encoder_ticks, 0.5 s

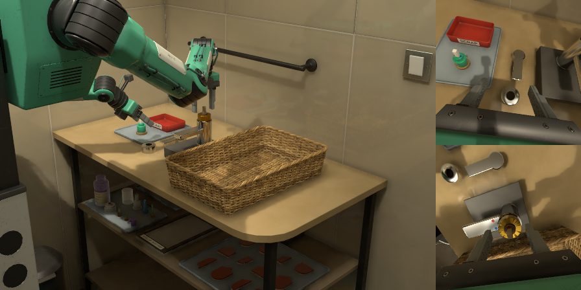R joints 55 -10 -46 50 31 -97 142, 688 65 180, 0 -1 -100, 98 -18 0, 62. L joints 9 41 -38 113 5 -59 -130, 560 250 117, 71 -4 -71, -5 -100 1, 76. Torso joints 815. Base. Camera -595 -1286 771, 66 66 -37, 71 -71 0
2672,1939,1527,2619,2405,939,3658,62,2145,2513,1614,3334,2101,1380,565,76,815,0,0,2048

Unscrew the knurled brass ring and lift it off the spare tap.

2664,1934,1540,2609,2388,945,3723,62,2145,2513,1614,3334,2101,1380,565,76,815,0,0,2048
